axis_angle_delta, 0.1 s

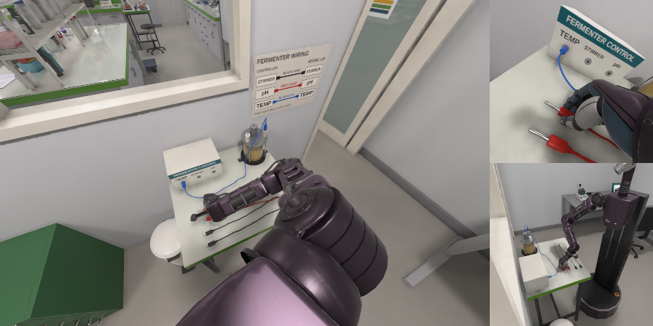R 429 -172 15, 12 19 -97, 85 -53 0, 11, tips 13 27 105, 20 50 106, 6 51 106, -8 34 56, -18 33 50. Base. Head -48 51. Camera 102 -59 702, 43 -47 -77, -74 -67 0

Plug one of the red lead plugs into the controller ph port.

position: 0.0 0.0 -0.1; gripper: 0.0; thumb: 0.2 1.5 -0.5; index: -0.1 -0.4 -0.3; middle: -0.1 -0.4 -0.3; ring: 0.0 0.0 -0.2; little: 0.0 0.0 -0.2
base: 0.0 0.0 0.0
head: 0.2 -0.1
